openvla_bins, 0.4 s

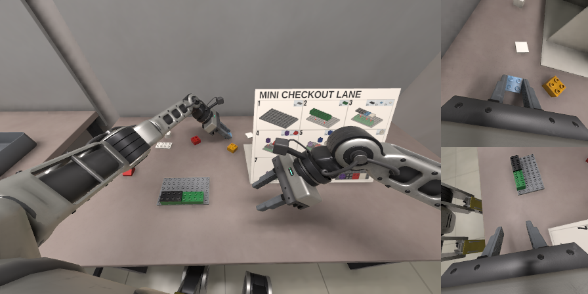R 98 120 372, -59 57 57, -2 -71 70, 48. L 32 -61 672, 70 47 54, 5 72 -70, 31. Base. Camera 456, 0 -70 -72

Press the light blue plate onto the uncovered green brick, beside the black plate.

128 128 128 128 128 128 111 128 126 126 128 128 128 0 128 128 128
